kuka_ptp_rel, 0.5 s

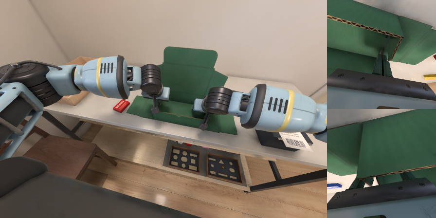R joints 121 27 -99 102 51 -73 82, 612 -91 23, 57 2 -82, -3 100 0, 78. L joints 123 32 -95 102 62 -77 75, 606 128 45, 46 1 -89, -1 100 1, 2. Torso joints 310. Base. Camera 220 17 428, 65 15 -74, 22 -98 0

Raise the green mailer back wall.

R: PTP_REL {A1 -0.13, A2 0.10, A3 0.19, A4 0.01, A5 0.11, A6 0.00, A7 0.07}
R: GRIP(1.7)
L: GRIP(0.0)
